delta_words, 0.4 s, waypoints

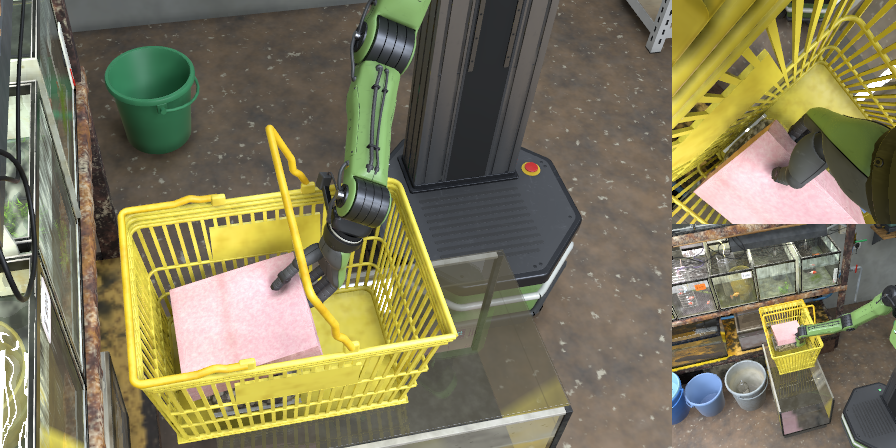R -49 1171 880, -82 45 -36, 40 89 21, 20, tips 15 27 125, 21 62 125, 4 62 124, -13 65 121. Camera 1799, 2 75 66, 100 -3 0

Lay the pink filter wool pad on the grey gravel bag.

R right 0 tipaway 0 open 28t500488500i500517501m500515501r500514500
